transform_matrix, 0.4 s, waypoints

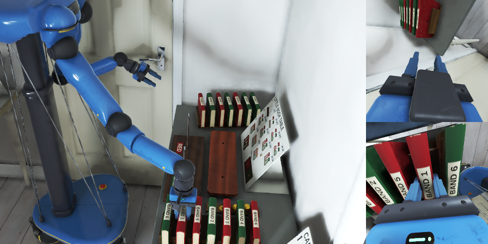R 521 -624 111, 0 0 -100, -99 16 0, 32. L 430 228 219, 81 0 -58, -58 -1 -81, 42. Base. Camera 440 -1606 1209, 6 82 -57, 100 -6 2
right matrix: -0.155 -0.988 -0.003 0.521 -0.988 0.155 0.001 -0.624 -0.001 0.003 -1.000 0.111; gripper: 0.032
left matrix: 0.006 -0.580 0.814 0.430 -1.000 -0.005 0.004 0.228 0.002 -0.814 -0.580 0.219; gripper: 0.042
base: 0.000 0.000 0.000

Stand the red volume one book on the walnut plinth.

right matrix: -0.155 -0.988 -0.003 0.521 -0.988 0.155 0.001 -0.624 0.000 0.003 -1.000 0.117; gripper: 0.000
left matrix: 0.006 -0.580 0.814 0.430 -1.000 -0.005 0.004 0.228 0.002 -0.814 -0.581 0.219
